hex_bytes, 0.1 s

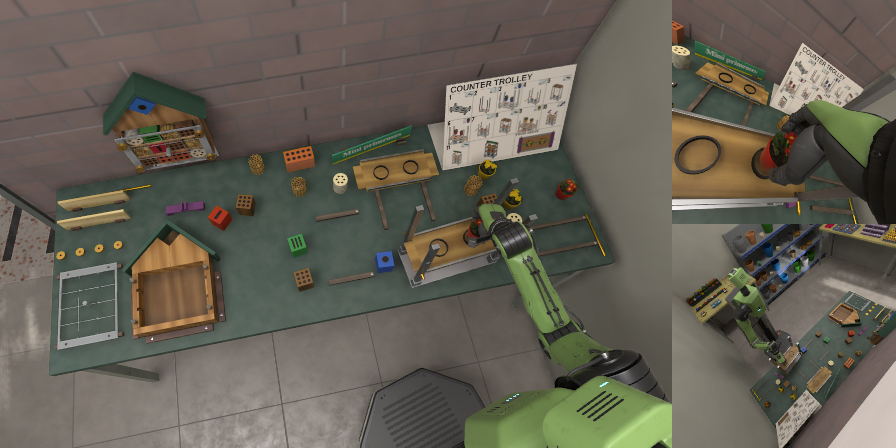R 387 1161 467, 0 100 0, 7 0 100, 45, tips 15 14 124, 24 74 125, 7 74 125, -10 37 60. Base. Camera 1381, -1 92 38, 100 1 0

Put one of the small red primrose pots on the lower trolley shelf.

8068048318018007F2B06800800800800800800800800800800800800800800800
